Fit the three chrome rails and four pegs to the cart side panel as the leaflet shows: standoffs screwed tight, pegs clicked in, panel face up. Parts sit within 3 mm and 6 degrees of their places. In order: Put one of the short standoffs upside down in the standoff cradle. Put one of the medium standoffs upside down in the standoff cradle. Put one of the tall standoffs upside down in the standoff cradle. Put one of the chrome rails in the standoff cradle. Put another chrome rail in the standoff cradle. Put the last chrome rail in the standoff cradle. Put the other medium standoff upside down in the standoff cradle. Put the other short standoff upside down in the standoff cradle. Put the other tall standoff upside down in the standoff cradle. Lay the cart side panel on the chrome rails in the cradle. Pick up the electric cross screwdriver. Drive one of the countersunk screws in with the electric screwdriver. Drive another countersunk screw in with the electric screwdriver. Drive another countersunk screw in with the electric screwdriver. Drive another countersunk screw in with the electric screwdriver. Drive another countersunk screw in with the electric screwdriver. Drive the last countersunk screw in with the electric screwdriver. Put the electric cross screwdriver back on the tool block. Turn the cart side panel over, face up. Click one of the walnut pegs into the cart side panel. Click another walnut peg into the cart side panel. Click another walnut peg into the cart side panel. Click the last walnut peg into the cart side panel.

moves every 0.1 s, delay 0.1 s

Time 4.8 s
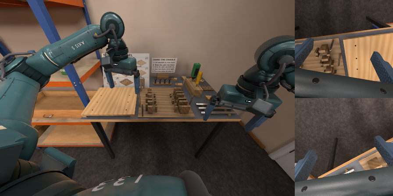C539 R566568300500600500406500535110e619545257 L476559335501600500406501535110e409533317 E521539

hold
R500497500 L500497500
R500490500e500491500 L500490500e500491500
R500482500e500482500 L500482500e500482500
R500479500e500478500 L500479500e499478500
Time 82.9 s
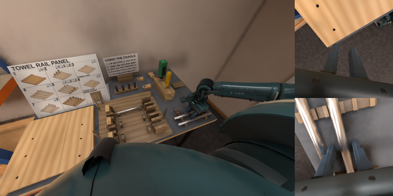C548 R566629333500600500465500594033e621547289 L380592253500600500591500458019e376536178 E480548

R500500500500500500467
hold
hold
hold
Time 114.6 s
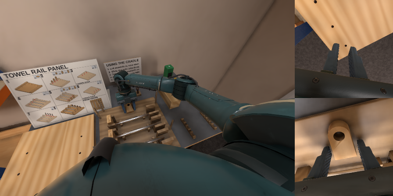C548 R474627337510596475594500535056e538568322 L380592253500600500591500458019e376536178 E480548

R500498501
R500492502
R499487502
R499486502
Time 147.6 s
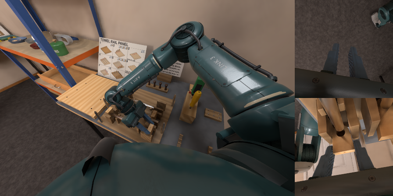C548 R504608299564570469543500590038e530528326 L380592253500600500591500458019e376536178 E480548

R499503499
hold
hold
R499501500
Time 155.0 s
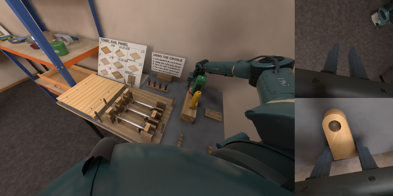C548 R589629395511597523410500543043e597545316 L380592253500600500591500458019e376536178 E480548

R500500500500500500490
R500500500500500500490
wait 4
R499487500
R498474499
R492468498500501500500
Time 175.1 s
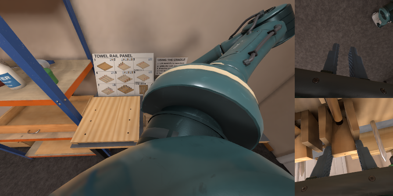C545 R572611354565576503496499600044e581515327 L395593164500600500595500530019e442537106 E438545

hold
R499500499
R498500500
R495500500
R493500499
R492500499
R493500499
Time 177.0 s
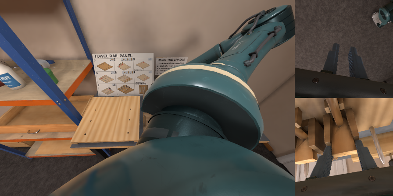C545 R566611354561579503497499600049e581515327 L395593164500600500595500530019e442537106 E438545

hold
hold
R500499500
R496493499
R492485499
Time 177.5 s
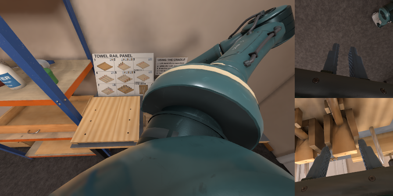C545 R566610354561579503497499600054e581515327 L395593164500600500595500530019e442537106 E438545

R490482500
R488484501499500502508e505502494
R479489503494500511500
R469492506488500522500
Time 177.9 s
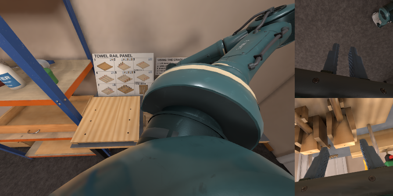C545 R559603354555583500496503600062e583515324 L395593164500600500595500530019e442537106 E438545

R462492509485500531500
R458492509485501536500e513516488
R457491509487502539500e513521489
R458490510489503540500e512525491
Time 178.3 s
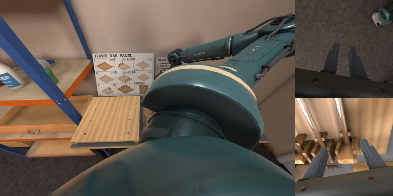C545 R542600358509598480491521597062e588521319 L395593164500600500595500530019e442537106 E438545

R459488511494505540500e512526489
R458487511497507540500e512529487
R459486512500511539500e512532484
R460485513502514538500e512536481
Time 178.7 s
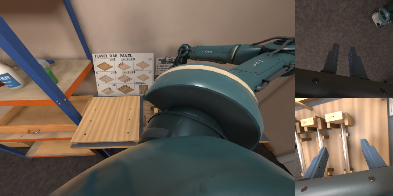C545 R525594363452584477488520597062e593533314 L395593164500600500595500530019e442537106 E438545

R461484515505518536500
R462484517507522534500
R463483518508527530500
R464483519508530525500
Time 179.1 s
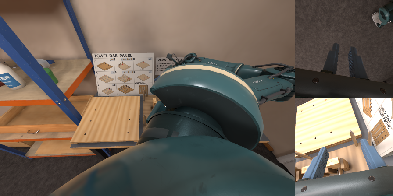C545 R509587370414551505512509599062e596548304 L395593164500600500595500530019e442537106 E438545

R470486517506529516500e502516484
R476489514504526509500e502495496
R479490513503525507500
R483491510502521504500
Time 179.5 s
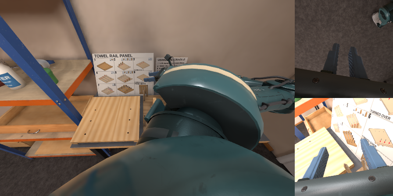C545 R498582377416534543548508587062e597547303 L395593164500600500595500530019e442537106 E438545

R486493507500516501500
R487496505498513499500e477433539
R488498506498513498500e473448535
R490498507498513498500e472462530
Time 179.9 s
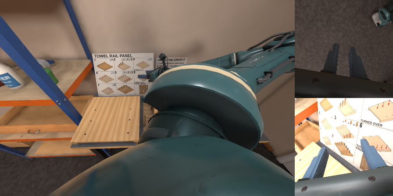C545 R492580380428535559566509575062e589520318 L395593164500600500595500530019e442537106 E438545

R490497507498513498500e472472527
R488496508496514495500e470475526
R485497509493516492500
R483498509491516490500
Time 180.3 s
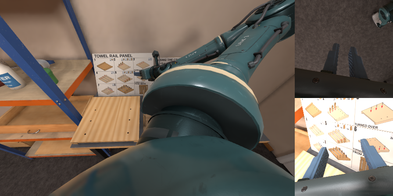C545 R487578384444544571580508559062e576509329 L395593164500600500595500530019e442537106 E438545

R483498509489516489500
R483497509487514488500
R481496507484510487500
R480495506483508487500
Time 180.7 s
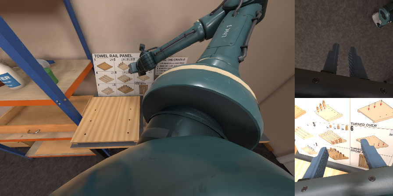C545 R479577387468565569591501541062e561504339 L395593164500600500595500530019e442537106 E438545

R478495506481506487500
R476495506478503486500
R473494506476500486500
R470493505474497487500
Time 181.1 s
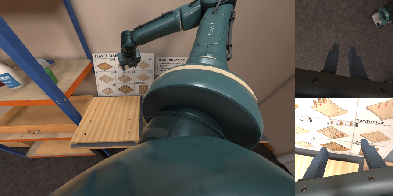C545 R469574390487588547593494537062e546504346 L395593164500600500595500530019e442537106 E438545

R468491504473493489500
R467490505474490491500
R468490505476490493500
R471491505480491495500
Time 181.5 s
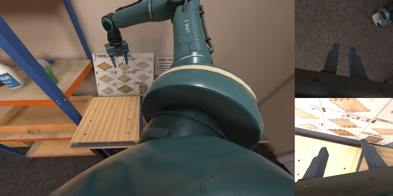C545 R456570392498599510587496550062e521504350 L395593164500600500595500530019e442537106 E438545

R482495503488494498500
hold
hold
hold
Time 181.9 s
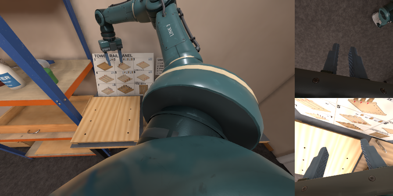C545 R451569393500600499584501555062e512506350 L395593164500600500595500530019e442537106 E438545

hold
hold
B498500498
B495498492
B491496482
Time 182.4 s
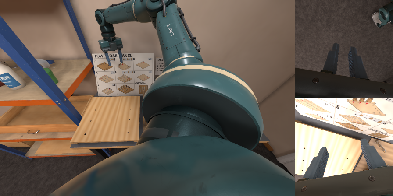C545 R451569393500600500584500554062e514506350 L395593164500600500595500530019e442537107 E438545

B486494472
B480493462
B475492454
B472490447
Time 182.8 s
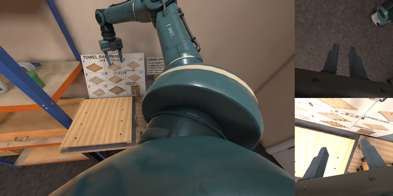C545 R451569393500600500584500554062e517506350 L395593164500600500595500530019e442537107 E438545

B468489440
R500500500 B465488433
B462488427
B459487423
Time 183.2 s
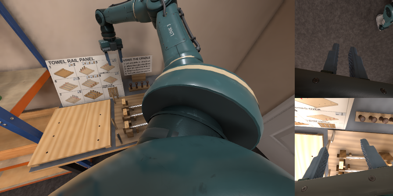C545 R451569393500600500584500554062e518506350 L395593164500600500595500530019e441537108 E438545

B457486420
B457486418
B456486417
B456486417
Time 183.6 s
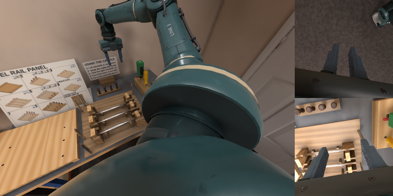C545 R451569393499600500584501554062e519506349 L395593164500600500595500530019e441537108 E438545

B457486418
B458487421
B460487424
B463488429
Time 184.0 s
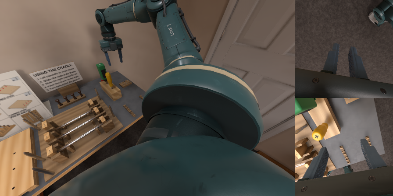C545 R451569393499600500584501554062e518506349 L395593164500600500595500530019e441537108 E438545

B466489435
B470490442
B474490449
B478492457
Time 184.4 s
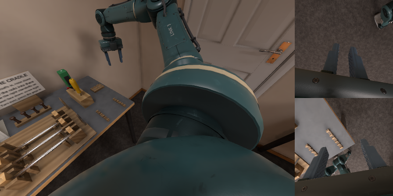C545 R451569393499600500584501554062e516506350 L395593164500600500595500530019e441537108 E438545

B482493466
B487495476
B492497485
hold
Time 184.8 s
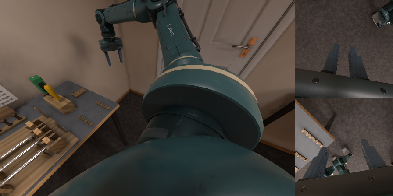C545 R451569393499600500584501554062e513506350 L395593164500600500595500530019e442537107 E438545

hold
hold
hold
hold
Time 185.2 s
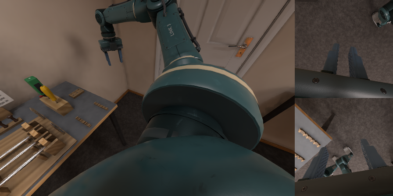C545 R451569393500600500584500554062e512506350 L395593164500600500595500530019e442537106 E438545

E503500
E518498
E545496
E579494
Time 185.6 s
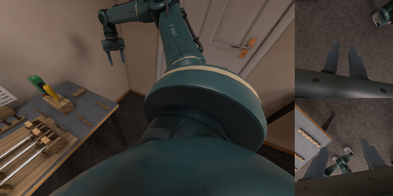C545 R462569396500600500587500549062e520506349 L391593171500600500597500524019e434537110 E442545

E611492
E634490
E647489
E647489
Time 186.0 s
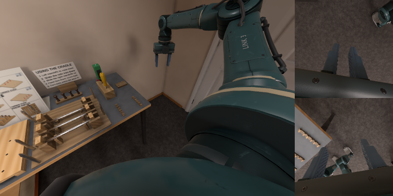C542 R550570393500600500600500500062e578507323 L378594233500600500596500473019e386538158 E471543

E636490
E613492
E580494
hold
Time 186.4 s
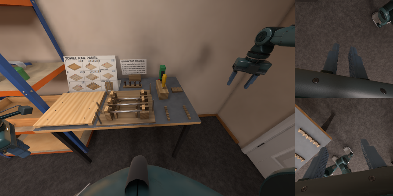C540 R626571346500600500587500450062e616508272 L397595293500600500570500429019e367539224 E501540

hold
hold
hold
hold
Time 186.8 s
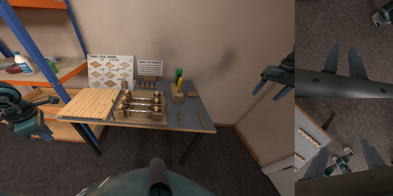C540 R634571337500600500583500444062e619508264 L402595300500600500565500424019e367539233 E505540

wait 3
L501501501500499499500
L503503504501498498500
L505506507503496497500
L507508510504493496500
L509510513504491494500
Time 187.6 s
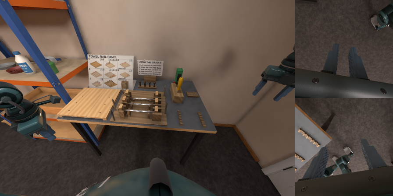C540 R634571337500600500583500444062e619508264 L403597302503600502568500427019e367539234 E505540

L511512516505489492500
L513514519506487490500
L514516521506485488500e501497505
L515516523507483487500e501497507
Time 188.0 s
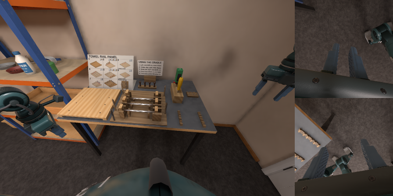C540 R634571337500600500583500444062e619508264 L408603309514598511580495440019e367539237 E505540

L515517525507481486500e501499507
L514517526507479485500e500501506
L512517527507477483500e500502506
Re499500500 L511517527507476482500e500501507
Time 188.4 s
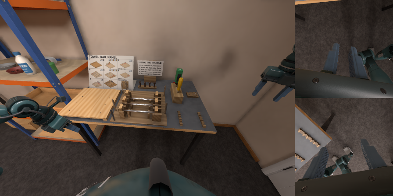C540 R634572337500600500583500444062e619508264 L414610320529592527591482464019e367540240 E505540

L508516527507475481500
L504516525507474480500
L501514524507474480500
L497514522507474479500
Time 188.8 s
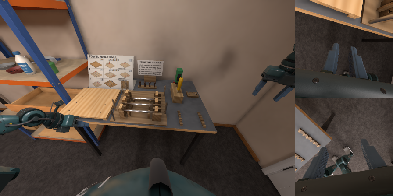C540 R634571337500600500583500444062e618508264 L416617331539578549591458495019e367541243 E505540

L493513520507474479500
L489512516507475479500
L485511512507476479500
L481510509507477480500
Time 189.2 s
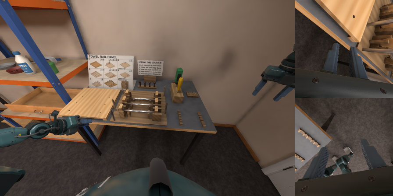C540 R634571337500600500583500444062e618508264 L413622339538560571570432519019e368544246 E505540

L480508505508478480500
L478507501508480481500
Re500500499 L477506498508482483500e501511500
L477504496508483484500
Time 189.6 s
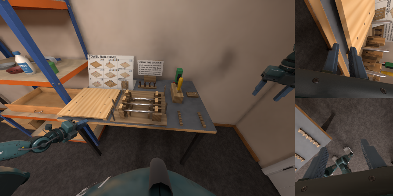C540 R634571337500600500583500444062e618508264 L404626340529541586541413528019e368547248 E505540

L476504492509483484500
L478502490508486486500
L482501491507489489500
L483501490507491490500
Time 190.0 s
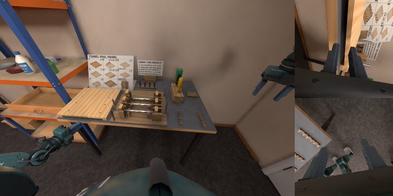C540 R634571337500600500583500444062e618508264 L395627337517525595516404523019e368551247 E505540

L486501490506493492500
L489500492505494494500
L492500494503495495500
L495500496502497497500
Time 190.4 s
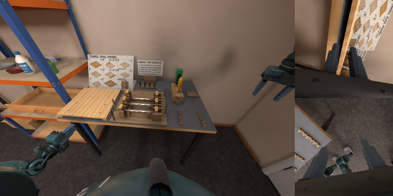C540 R634571337500600500583500444062e618508264 L390627333509515598503401515019e369553247 E505540

hold
hold
hold
L500501510
